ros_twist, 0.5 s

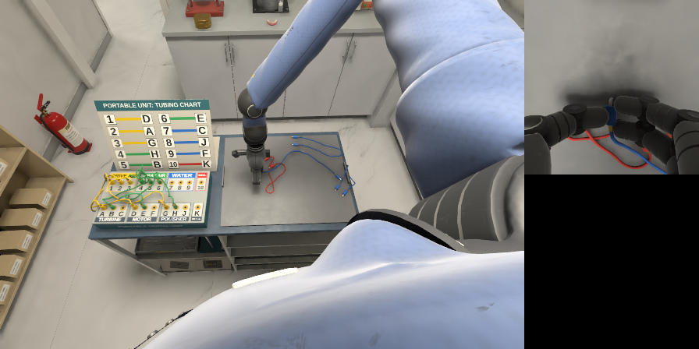R 606 -241 43, -1 0 -100, 90 -43 0, 4, tips 0 -15 158, 15 12 160, -15 12 160. Base. Head -25 58. Camera 120 -36 899, 47 -22 -85, -43 -90 0

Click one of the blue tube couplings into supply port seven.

twist: {linear: {x: 0.001, y: 0.001, z: -0.032}, angular: {x: 0.00, y: 0.00, z: 0.00}}
gripper: {position: 0.000}
thumb: {thumb_x: 0.000, thumb_y: 0.000, thumb_z: 0.000}
index: {index_x: 0.000, index_y: 0.000, index_z: 0.000}
middle: {middle_x: 0.000, middle_y: 0.000, middle_z: 0.000}
cmd_vel: {linear: {x: 0.000, y: 0.000}, angular: {z: 0.000}}
head: {pan: 0.00, tilt: 0.00}
